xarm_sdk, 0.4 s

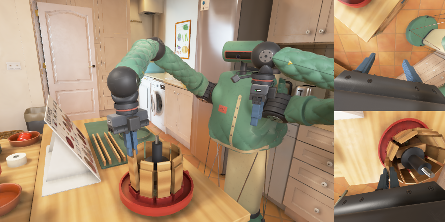R 881 171 184, -5 9 -99, -100 4 5, 6. L 492 342 261, 0 0 -100, -94 -34 0, 76. Base. Camera 1150 674 476, -60 -75 -28, -79 62 2
right.set_servo_cartesian([880.8, 171.1, 183.8, 176.9, 5.0, -92.6])
right.set_gripper_position(45)
left.set_servo_cartesian([492.4, 342.0, 260.6, 180.0, 0.1, -70.1])
left.set_gripper_position(585)
base.move(0.0, 0.0, 0.0)

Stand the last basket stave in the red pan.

right.set_servo_cartesian([879.3, 171.4, 180.1, 176.8, 4.9, -93.1])
right.set_gripper_position(0)
left.set_servo_cartesian([492.7, 342.1, 260.4, 180.0, 0.1, -70.1])
base.move(0.0, -0.1, 0.0)
